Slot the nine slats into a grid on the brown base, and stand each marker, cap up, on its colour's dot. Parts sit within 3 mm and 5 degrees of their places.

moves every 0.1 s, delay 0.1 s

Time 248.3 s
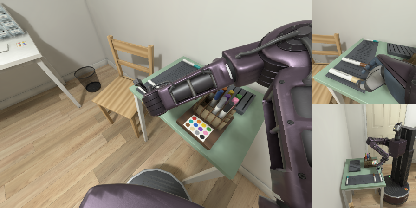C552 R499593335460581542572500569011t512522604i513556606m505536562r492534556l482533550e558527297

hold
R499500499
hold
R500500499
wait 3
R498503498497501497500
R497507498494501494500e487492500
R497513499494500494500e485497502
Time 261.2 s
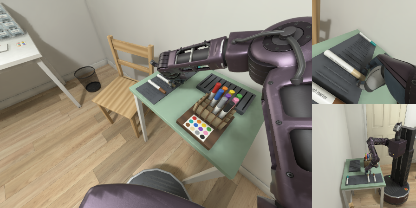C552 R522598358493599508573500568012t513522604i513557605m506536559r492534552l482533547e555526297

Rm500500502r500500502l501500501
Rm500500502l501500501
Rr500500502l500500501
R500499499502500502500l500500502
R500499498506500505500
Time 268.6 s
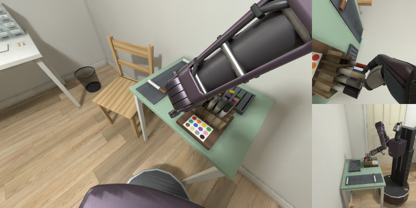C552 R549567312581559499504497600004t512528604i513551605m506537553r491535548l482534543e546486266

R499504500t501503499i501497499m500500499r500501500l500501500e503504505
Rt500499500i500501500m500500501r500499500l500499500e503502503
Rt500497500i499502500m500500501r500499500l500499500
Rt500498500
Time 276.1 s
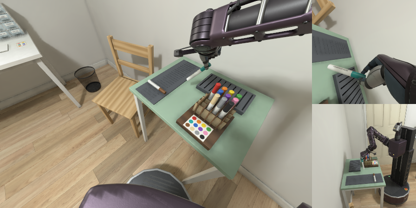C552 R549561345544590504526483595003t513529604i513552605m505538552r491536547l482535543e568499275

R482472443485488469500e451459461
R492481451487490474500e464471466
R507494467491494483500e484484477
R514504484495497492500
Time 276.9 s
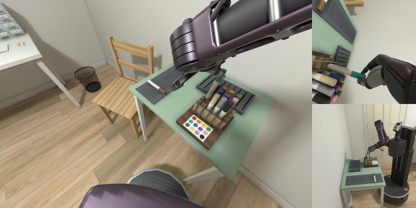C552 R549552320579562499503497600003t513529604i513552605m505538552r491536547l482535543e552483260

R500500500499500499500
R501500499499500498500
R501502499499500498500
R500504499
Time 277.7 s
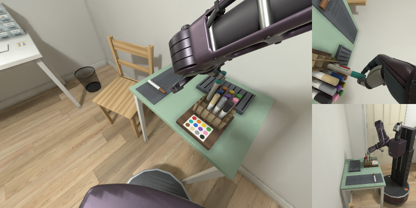C552 R549554320580560498503498600003t513529604i513552605m505538552r491536547l482535543e552484261

R499507500
R499507500
R499506500
R499506499
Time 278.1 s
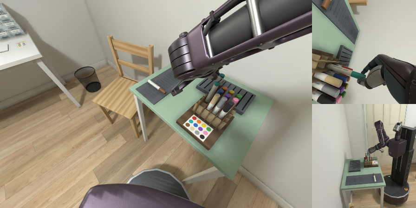C552 R549556320580560498503498600003t513529604i513552605m505538552r491536547l482535543e551485263

R499505499
hold
hold
hold
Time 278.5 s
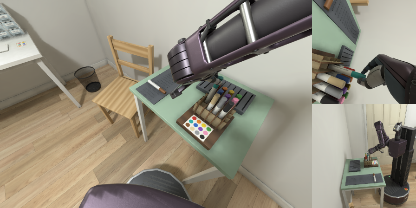C552 R549558320580560498503499600003t513529604i513552605m505538552r491536547l482535543e551485264

R499508500
R499516500
R499521500
R499520500
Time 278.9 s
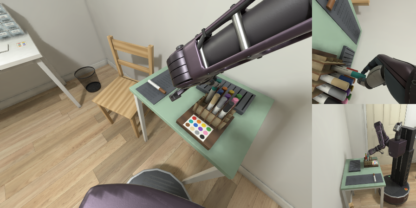C552 R549562320580560498503498600003t513529604i513552605m505538552r491536547l482535543e550486266

R499517499
R499514499
R499510500
R499506500t502510496i502489496
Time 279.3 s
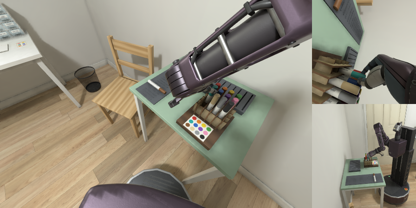C552 R549568320580560498503498600003t513529604i513552605m505538552r491536547l482535543e549490271

R499503500t501504499i501496499e495500501
Rt500499500i500501500e495499499
Rt500497500i500503500
Rt500497500i500504500
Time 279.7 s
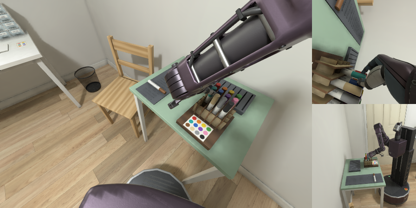C552 R549569320580560498503498600006t513527605i513553605m505538552r491536547l482535543e547490271

hold
Rt500497500i500501500m500499503r500500501l500500501
Rm500500505r500499503l500499503
Rm500500506r501497504l501498504
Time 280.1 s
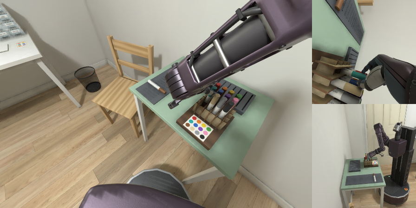C552 R549569320580560498503499600010t513524604i513556605m505537554r491536548l482535543e547490271

Rr500499505l501499504
Rm500501503l500500503
Rm500500502r500501503l500500502
Rm500500502r500500502
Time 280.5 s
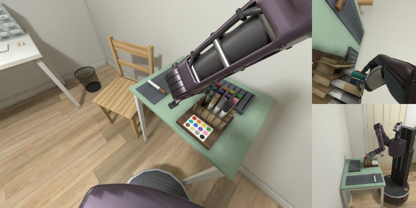C552 R549569320580560498503499600011t513523604i513556605m505538559r491534553l482533548e547490271

Rl500500501
R497494500m500500501r500500501l500500501
R492483501501501502500m500500501r500500501
R486482505504504508500
R480493511508508517500
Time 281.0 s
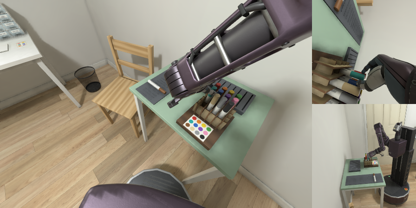C552 R548567320580560498504498600011t513523604i513556605m505537561r492534555l482533549e547489270

R477507516511510525500m500499501
R476514519513512529500
R477516519513512529500
R476516518513512530500e510513513
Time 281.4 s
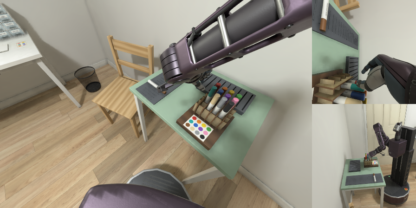C552 R540568325560580498517489598011t513523604i513556605m505536562r492534555l482533550e551490271

R476516518513512530500
R476516517514513530500
R476518517514513530500e517522518
R477518517514512529500e521527521
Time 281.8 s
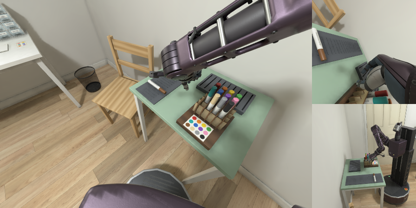C552 R528575333521597508541484590011t513523604i513556605m505536562r492534555l482533550e556497279

R477518517513512529500
R477518517513512530500
R476520516513512530500e518538521
R476520516514512529500e517543522
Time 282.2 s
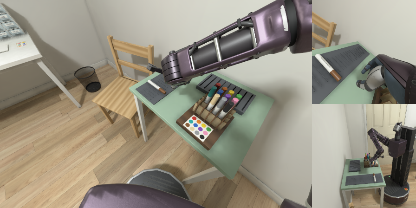C552 R520582339490597521558488580011t513523604i513556605m505536562r492534555l482533550e561506284

R480523513512511525500e511541520
R485526510509508518500e507537517
R491523505505504511500e504532513
R495513501
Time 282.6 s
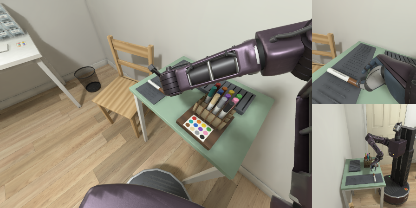C552 R512589345464585538571498571011t513523604i513556605m505536562r492534555l482533550e566520292

R499504500
hold
hold
hold
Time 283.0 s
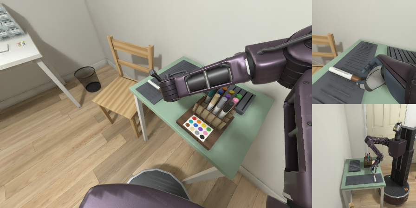C552 R511593346461583540572500570011t513523604i513556605m505536562r492534555l482533550e567525294

hold
hold
R500500500
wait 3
R499506499
R499511499e502514504
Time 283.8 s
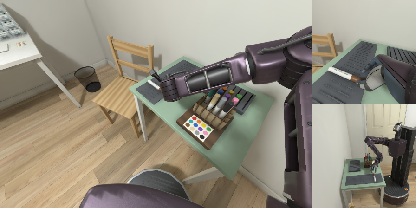C552 R511593346461583540572500570011t513523604i513556605m505536562r492534555l482533550e567525294

R499515499e504520505
R500514499e506520504
R500509499
hold
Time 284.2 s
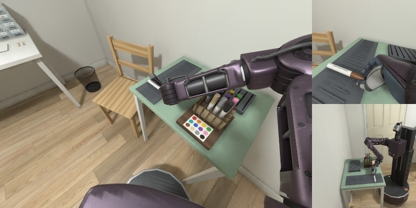C552 R511598346461583540572500570011t513523604i513556605m505536562r492534555l482533550e568531295

hold
Rt500504500i500496500
hold
R499500500t500505500i500496500
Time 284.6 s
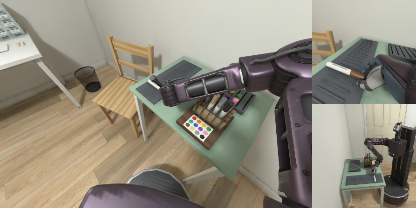C552 R511599346461583540572500570009t513524605i513554605m505536562r492534555l482533550e568532295

Rt499505500i500495500
Rt499503500i500495500
Rt500505498i501495498
Rt501511496i502490496m500500498r500500498l501500498
Rt501514495i502489495m500500497
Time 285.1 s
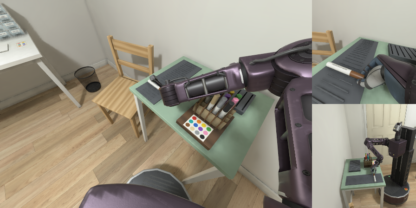C552 R511599346461583540572500570004t513527604i513551605m505536561r492534554l482533549e568532295

Rt501509498i501494498r500500497
Rt500506498i500495498m500500497l500500498
Rr500500498
Rm500500497r500500498l500500498
Ri501494499r500500498l500501498
hold
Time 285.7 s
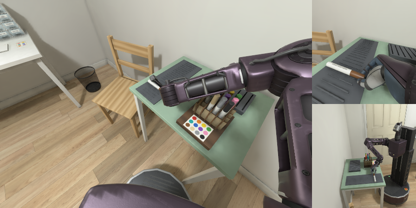C552 R511599346461583540572500570004t513527604i513551605m506537557r492534551l482533546e568532295

R499492499500500499500m500501498r500501499
R500479499499500498500
R504467495497497492500
R509462488493493483500
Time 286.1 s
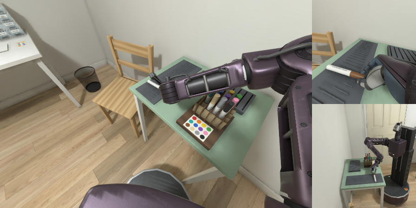C552 R511594346462584540572499570005t513527604i513551605m506537555r492535550l482534545e568530295

R513462482489489474500e489445479
R515464479486488470500i501493498r500501499e480441475
R516465479486487468500t501508498i501492497l500501499e474441472
R516467479486488468500t501509497i501490496m500500499r500501498e474450472
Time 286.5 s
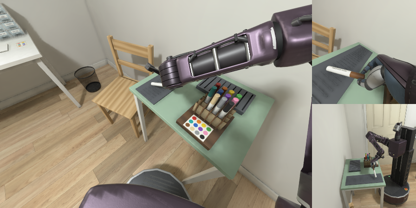C552 R517581339487596524560488579005t513527604i513551605m506538555r492535549l482534545e565513288

R516467479486488468500t502511497i502489496l500501499e475458473
R516468479485488468500t502513496i502488496m500500498l500500499e473463471
R516468479485487469500t501514495i502487495e474467470
R516468479486487469500e471469468
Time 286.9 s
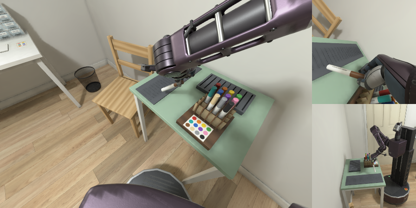C552 R525569331525597507540483590004t513528604i513551605m506538553r492536548l482535543e556496277

R516469478486488469500t501513496e475475471
R516470478486488469500e481481475
R518471478486488469500e483483475
R520473479487488469500e486485475
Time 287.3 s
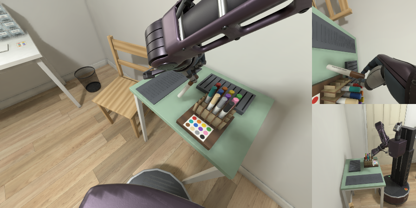C552 R533557322560580499518488598004t513527604i513551605m506538553r492536548l482535543e547486266

R522482482489490474500t502512496i502489496r500501499e490488477
R526496487492493483500t501507498i501494498e499493485
R522505493t501505499i501495499m500500501e504497493
R514505498r500499501l501500501
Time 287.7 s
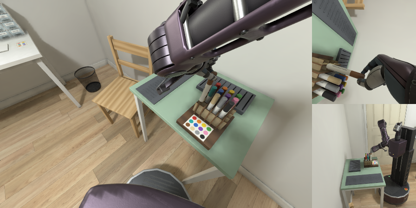C552 R543551316581558499503498600005t513527604i513551605m506538553r492537547l482535543e544481258

Rm500500502
hold
R498500500
R498500500500500499500
